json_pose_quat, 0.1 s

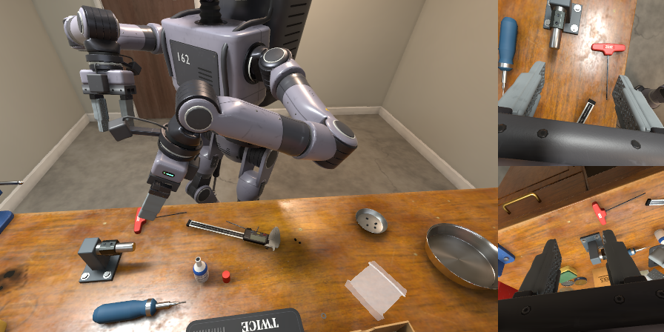R 454 80 206, 27 23 -94, -59 81 3, 50. L 503 291 160, 36 -35 -86, -71 -71 -1, 80. Camera 625 625 497, -59 -48 -65, -64 77 2
{"right": {"position": [0.454, 0.080, 0.206], "rotation": [0.166, -0.302, 0.936, 0.067], "gripper": 0.050}, "left": {"position": [0.503, 0.291, 0.160], "rotation": [0.095, 0.891, -0.371, 0.243], "gripper": 0.080}}

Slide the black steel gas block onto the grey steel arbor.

{"left": {"position": [0.498, 0.293, 0.162], "rotation": [0.097, 0.891, -0.371, 0.241]}}
